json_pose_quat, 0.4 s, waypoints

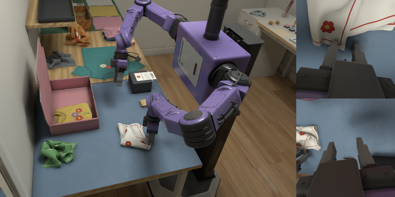R 412 -171 139, 19 29 -94, 4 -96 -29, 46. L 318 121 13, 2 3 -100, -43 -90 -3, 33. Base. Camera 632 825 896, -28 -71 -64, -95 31 7
{"right": {"position": [0.412, -0.171, 0.139], "rotation": [0.148, -0.984, -0.005, -0.099], "gripper": 0.046}, "left": {"position": [0.318, 0.121, 0.013], "rotation": [0.016, -0.976, 0.218, -0.004], "gripper": 0.033}, "base": [0.000, 0.000, 0.000]}

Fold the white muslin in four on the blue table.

{"right": {"position": [0.413, -0.171, 0.138]}, "left": {"position": [0.318, 0.121, 0.011], "rotation": [0.014, -0.976, 0.219, -0.002], "gripper": 0.028}, "base": [0.000, 0.000, -0.001]}
